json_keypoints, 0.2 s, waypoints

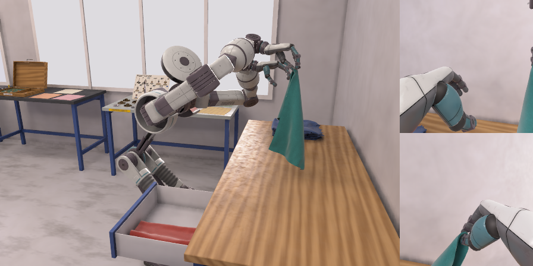R 794 -4 1389, 61 -9 -79, 78 -11 62, 0, tips 22 47 154, 30 67 156, 5 64 154. L 692 211 1285, 66 -28 -70, -71 -52 -47, 68, tips 22 -14 153, 30 -102 155, 6 -102 155. Base. Camera 1033 -1717 1587, -38 87 -31, 92 40 0
{"right": {"points": [721.1, 7.2, 1483.4, 786.3, -2.9, 1382.6, 801.9, -5.0, 1394.9], "thumb": [21.7, 46.7, 153.9], "index": [29.9, 67.2, 156.2], "middle": [5.1, 63.7, 154.4]}, "left": {"points": [613.0, 244.7, 1368.7, 661.0, 188.7, 1264.3, 723.9, 234.3, 1306.0], "thumb": [21.6, -13.5, 153.2], "index": [30.3, -102.1, 154.8], "middle": [5.6, -102.1, 154.5]}, "base": [0.0, 0.0, 0.000]}

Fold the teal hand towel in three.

{"right": {"points": [740.5, 17.8, 1495.1, 805.6, 3.2, 1394.8, 821.0, 0.2, 1407.3], "thumb": [26.3, 84.7, 136.4], "index": [28.4, 39.1, 143.5], "middle": [6.6, 52.3, 148.2]}, "left": {"points": [622.4, 254.6, 1355.4, 672.3, 187.0, 1259.1, 734.0, 238.5, 1295.2], "thumb": [21.7, -13.6, 153.2], "index": [30.3, -102.4, 154.8], "middle": [5.7, -102.2, 154.5]}, "base": [0.0, 0.1, 0.000]}
